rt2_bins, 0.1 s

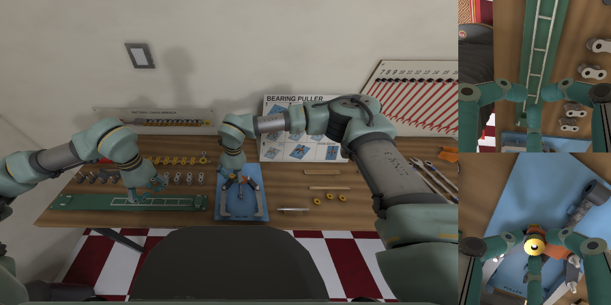R 477 -11 52, 0 0 -100, 0 -100 0, 31, tips 0 -24 147, 20 12 147, -20 12 146. L 382 263 100, 0 0 -100, 79 62 0, 18, tips 0 17 133, 15 -9 133, -14 -9 133. Base. Head 0 46. Camera 121 2 566, 69 0 -73, 0 -100 0

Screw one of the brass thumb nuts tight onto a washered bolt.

0 128 128 128 128 128 173 201 128 128 128 128 128 128 128 128 128 128 128 128 128 128 128 224 128 128 128 128 128 128 128 128 128 128 128 128 128 128
